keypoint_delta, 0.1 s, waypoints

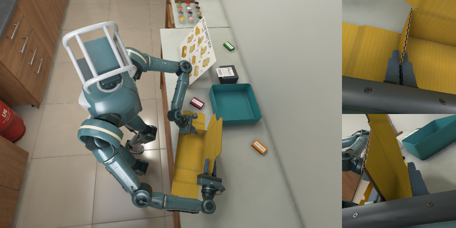R 258 1000 295, 16 -1 99, 95 28 -15, 30. L 212 1110 512, 66 74 -10, -16 0 -99, 2. Base. Camera 1142, 5 87 49, 100 -6 0

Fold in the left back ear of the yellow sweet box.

R500500500496500501504502499 L499501501501500503500500494 B500500500
